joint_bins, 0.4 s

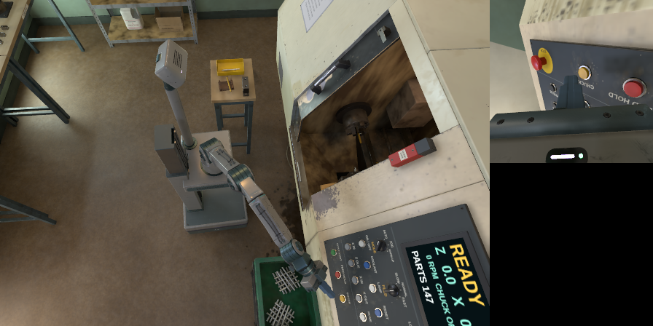R joints 66 45 3 51 39 17 -65, 464 -755 372, 58 -75 -32, 67 66 -35, 0. Torso joints 511. Base. Camera 128 -704 1545, 7 41 -91, 99 -13 1

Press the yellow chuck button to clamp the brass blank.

113 148 106 97 121 136 153 0 128 128 128 128
